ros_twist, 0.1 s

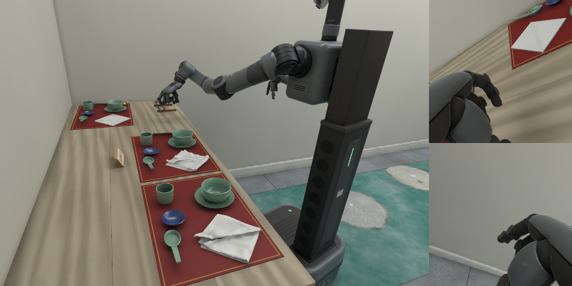R 565 -260 877, 0 0 -100, 86 -51 0, 69, tips 17 -13 122, 29 101 125, 6 44 75, -13 41 66. L 659 451 877, 0 0 -100, 9 -100 0, 29, tips 17 -15 108, 27 -78 109, 6 -44 75, -13 -40 67. Base. Camera -648 1073 1319, 73 -53 -42, -57 -82 5

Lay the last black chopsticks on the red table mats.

right_twist: {linear: {x: 0.000, y: 0.000, z: 0.000}, angular: {x: 0.00, y: 0.00, z: 0.00}}
right_gripper: {position: 0.069}
right_thumb: {thumb_x: 0.000, thumb_y: 0.000, thumb_z: 0.000}
right_index: {index_x: 0.000, index_y: 0.000, index_z: 0.000}
right_middle: {middle_x: 0.000, middle_y: 0.000, middle_z: 0.000}
right_ring: {ring_x: 0.000, ring_y: 0.000, ring_z: 0.000}
left_twist: {linear: {x: -0.002, y: 0.005, z: -0.001}, angular: {x: 0.00, y: 0.00, z: 0.00}}
left_gripper: {position: 0.030}
left_thumb: {thumb_x: 0.000, thumb_y: 0.000, thumb_z: 0.000}
left_index: {index_x: 0.000, index_y: 0.000, index_z: 0.000}
left_middle: {middle_x: 0.000, middle_y: 0.000, middle_z: 0.000}
left_ring: {ring_x: 0.000, ring_y: 0.000, ring_z: 0.000}
cmd_vel: {linear: {x: 0.278, y: -0.002}, angular: {z: -0.16}}
